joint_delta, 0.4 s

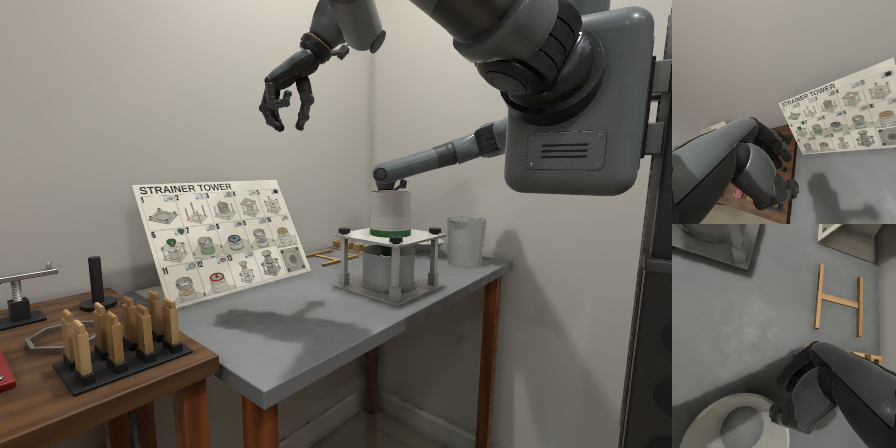R joints 59 57 -69 67 83 -76 -34, 595 -407 69, -37 -53 -76, 43 62 -65, 26, tips 17 25 123, 25 68 124, 6 68 125, -13 40 67. L joints 111 83 -90 131 79 -87 97, 529 192 394, -2 1 -100, -89 -46 1, 26, tips 17 -25 123, 25 -67 125, 6 -68 124, -13 -40 66. Torso joints 672. Base. Camera -35 775 312, 60 -79 -15, -80 -61 0

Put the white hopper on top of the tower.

R476510482495503539485501t500499500i500500500m500500500r500500500 L500500500500499500500501t500500500i500499500m500500500r500500500 B500500500
